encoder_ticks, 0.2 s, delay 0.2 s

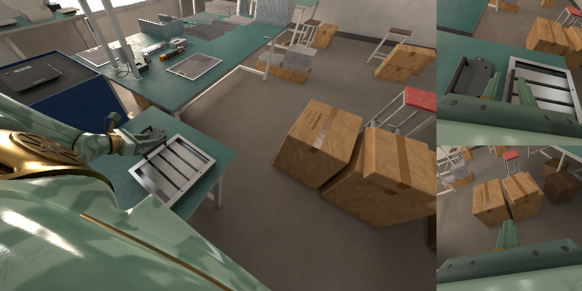R joints 28 59 -23 131 48 -91 -97, 526 -338 229, 81 -13 -58, -16 -99 0, 0. L joints 29 109 -90 124 -65 -39 -12, 316 489 104, 80 -7 -60, -8 -100 1, 36. Torso joints 296. Base. Head 35 52. Camera 144 43 574, 50 35 -79, 57 -82 0
2365,2722,1782,3544,2593,1013,950,0,2382,3293,1027,3455,1310,1602,1907,36,296,0,0,2048,2446,2639

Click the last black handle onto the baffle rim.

2365,2723,1783,3544,2594,1014,950,0,2386,3305,1069,3293,1084,1664,2195,36,296,0,0,2048,2446,2639
